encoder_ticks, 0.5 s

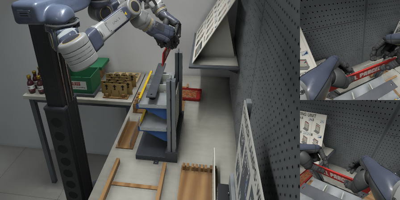R joints 53 99 -71 119 77 -64 83, 456 -62 501, 3 49 -87, 100 0 4, 26, tips 15 26 124, 24 67 125, 6 67 125, -10 41 64, -22 39 59. L joints 47 93 -71 116 74 -68 80, 458 46 482, -3 -49 -87, -100 4 1, 0, tips 15 -39 124, 24 -52 126, 6 -52 125, -10 -43 56, -22 -42 51. Torso joints 831. Base. Camera 617 -1228 912, -18 85 -50, 98 18 -4
2649,3172,1240,3398,2925,1320,2989,26,15,26,124,24,67,125,6,67,125,-10,41,64,-22,39,59,2588,3102,1236,3371,2894,1274,2960,0,15,-39,124,24,-52,126,6,-52,125,-10,-43,56,-22,-42,51,831,0,0,2048

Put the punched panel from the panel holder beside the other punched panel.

2782,3145,1296,3335,3042,1269,2744,26,15,26,124,24,67,125,6,67,125,-10,40,66,-21,39,59,2588,3100,1234,3371,2892,1275,2960,0,22,-84,94,17,-27,112,4,-29,111,-10,-42,56,-22,-42,51,833,0,0,2048
